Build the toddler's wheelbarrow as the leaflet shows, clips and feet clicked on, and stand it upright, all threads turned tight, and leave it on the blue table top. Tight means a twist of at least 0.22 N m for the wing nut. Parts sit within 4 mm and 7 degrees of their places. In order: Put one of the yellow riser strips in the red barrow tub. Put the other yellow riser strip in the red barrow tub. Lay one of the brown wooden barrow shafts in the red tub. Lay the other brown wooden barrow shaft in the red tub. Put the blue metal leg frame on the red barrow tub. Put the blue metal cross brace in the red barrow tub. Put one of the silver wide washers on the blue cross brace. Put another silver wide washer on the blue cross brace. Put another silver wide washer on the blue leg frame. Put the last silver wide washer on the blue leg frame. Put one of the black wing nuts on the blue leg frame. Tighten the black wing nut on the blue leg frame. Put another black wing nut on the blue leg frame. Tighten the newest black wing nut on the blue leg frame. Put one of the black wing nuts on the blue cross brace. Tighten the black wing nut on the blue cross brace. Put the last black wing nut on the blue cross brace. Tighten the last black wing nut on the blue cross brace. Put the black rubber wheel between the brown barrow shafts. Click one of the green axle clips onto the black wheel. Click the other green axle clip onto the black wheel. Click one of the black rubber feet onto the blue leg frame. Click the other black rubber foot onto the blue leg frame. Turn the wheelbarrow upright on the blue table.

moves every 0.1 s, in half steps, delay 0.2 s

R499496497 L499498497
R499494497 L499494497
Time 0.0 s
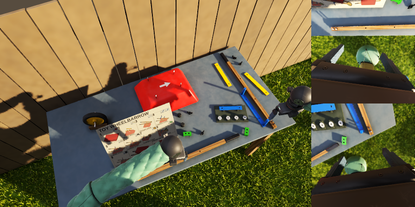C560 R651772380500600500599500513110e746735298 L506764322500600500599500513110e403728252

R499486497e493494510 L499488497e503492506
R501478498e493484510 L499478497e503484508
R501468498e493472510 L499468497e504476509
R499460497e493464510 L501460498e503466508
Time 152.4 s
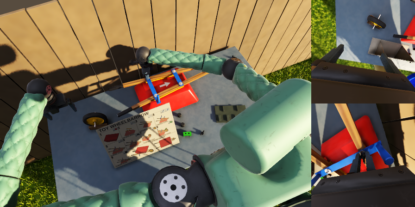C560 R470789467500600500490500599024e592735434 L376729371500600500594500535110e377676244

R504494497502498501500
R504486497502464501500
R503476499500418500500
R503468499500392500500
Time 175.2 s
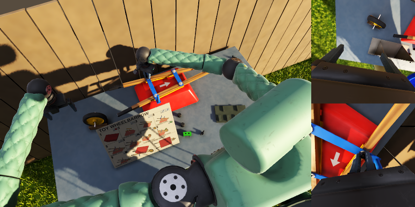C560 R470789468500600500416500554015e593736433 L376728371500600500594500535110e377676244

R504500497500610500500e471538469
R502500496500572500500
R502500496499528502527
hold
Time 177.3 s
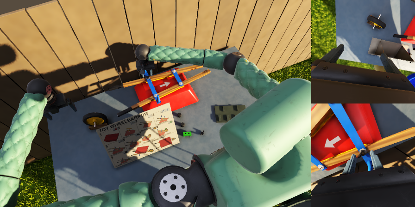C560 R470784467500600500402500480042e594728437 L376729371500600500594500535110e377676244

R503496499499386502500
R503496499500414500500
R503496499500460500500
hold
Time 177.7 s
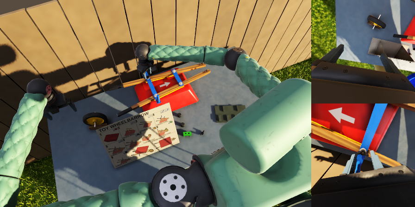C560 R470784467500600500448500414042e594722440 L376728371500600500594500535110e377676244

hold
R504500497500500500500
R504514497
R503528499500500500494
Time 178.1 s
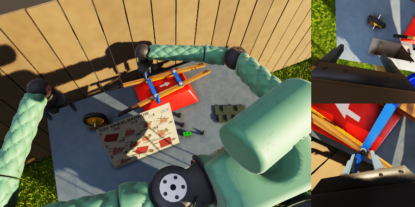C560 R470784468500600500456500410042e594721440 L376729371500600500594500535110e377676244

R503524499
R503512499502500501460
R503502499502500501464
hold
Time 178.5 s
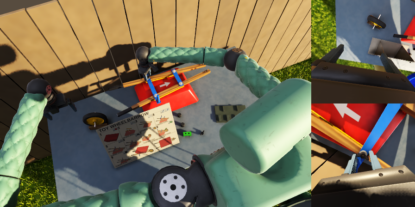C560 R470789468501600500456500410027e594723439 L376729371500600500594500535110e377676244

hold
R504500497499506502500
R504500497499540502500
R504500497500578500500
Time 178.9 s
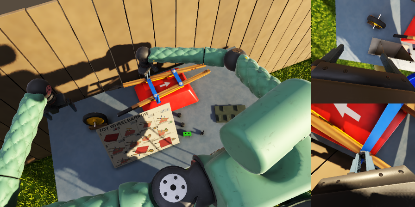C560 R470789468500600500456500410015e594723439 L376728371500600500594500535110e377676244

R504500497499598502500
R504500497499600502500
R504500497499602502500e478534482
R504500497500596500500
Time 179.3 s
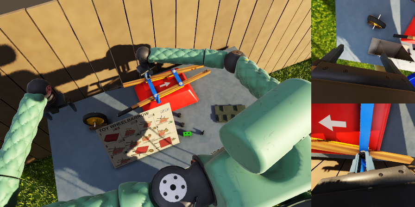C560 R470789468500600500416500445015e594726438 L376729371500600500594500535110e377676244

R504500497500564500500
hold
hold
hold
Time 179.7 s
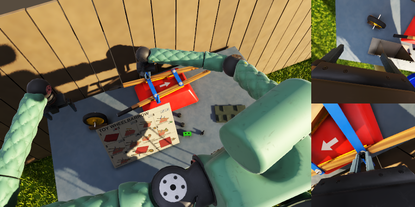C560 R470789468500600500400500494015e594731436 L376728371500600500594500535110e377676244

R504500497500506500519
hold
hold
hold
R503486499
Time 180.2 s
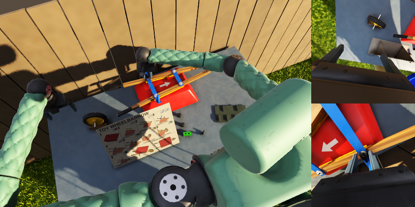C560 R470790467500600500400500496034e594731436 L376729371500600500594500535110e377676244

R503470499
R513450493499490502500
R528434481499474502500
R547440471500456500500
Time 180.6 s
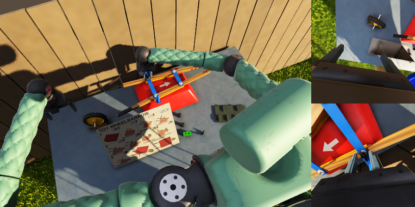C560 R470787468500600500400500497034e594730436 L376729371500600500594500535110e377676244

R562466460500440500500
R571490451500432500500
R575500447498430499500
R576500441498428499500
